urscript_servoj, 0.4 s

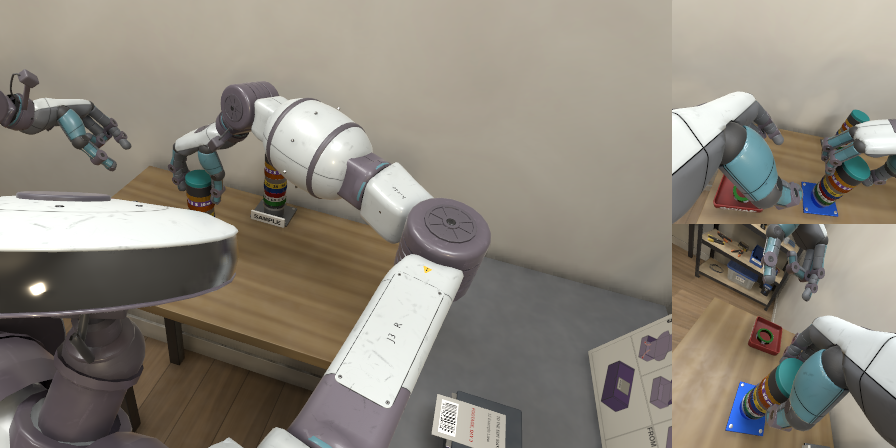R joints 132 1 -86 82 104 -58 -14, 650 360 167, 1 0 -100, -5 100 0, 63, tips 22 16 154, 30 100 155, 6 99 155. L joints -24 68 79 126 88 -57 65, 567 508 231, 36 -61 -71, -84 -54 4, 44, tips 22 -14 153, 21 -102 155, 8 -54 92. Torso joints 293. Camera 16 -301 792, 71 36 -61, 53 -84 12
servoj([2.2971, 0.0147, -1.5095, 1.4226, 1.8079, -1.0199, -0.2481]) # right
rq_move(120) # right
set_thumb([0.022, 0.016, 0.154]) # right
set_index([0.030, 0.100, 0.155]) # right
set_middle([0.006, 0.099, 0.155]) # right
servoj([-0.4213, 1.1918, 1.3870, 2.1989, 1.5320, -0.9981, 1.1424]) # left
rq_move(162) # left
set_thumb([0.022, -0.014, 0.153]) # left
set_index([0.021, -0.102, 0.155]) # left
set_middle([0.008, -0.054, 0.092]) # left
set_torso([0.293])

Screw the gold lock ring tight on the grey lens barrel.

servoj([2.2787, -0.0845, -1.4897, 1.1844, 2.1260, -1.2599, -0.9178]) # right
rq_move(143) # right
set_thumb([0.021, 0.021, 0.154]) # right
set_index([0.030, 0.094, 0.155]) # right
set_middle([0.006, 0.094, 0.154]) # right
servoj([-0.4205, 1.1917, 1.3883, 2.1989, 1.5335, -0.9990, 1.1419]) # left
rq_move(161) # left
set_thumb([0.021, -0.014, 0.153]) # left
